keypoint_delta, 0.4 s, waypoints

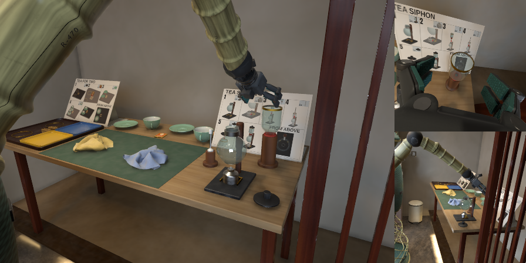R 236 185 925, 51 60 62, 77 0 -64, 106. Base. Camera 473, 0 31 95, 100 1 0

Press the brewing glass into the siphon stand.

R518513515501500499500499498 B500500500
